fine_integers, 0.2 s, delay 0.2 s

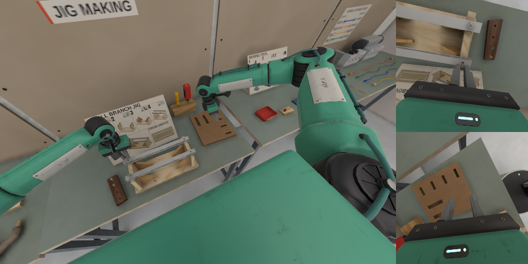R 568 -358 217, -11 -32 -94, -94 35 0, 38. L 550 148 184, 0 0 -100, 0 100 0, 10. Base. Camera 124 -33 766, 55 -27 -79, -43 -90 0
56771,-35812,21722,16258,-23356,2895,3821,54951,14781,18430,18,31402,-36,964,0,0,0

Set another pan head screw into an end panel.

56742,-35789,21750,16258,-23355,2899,3821,54858,14836,17587,15,31377,-32,0,0,-1,-2
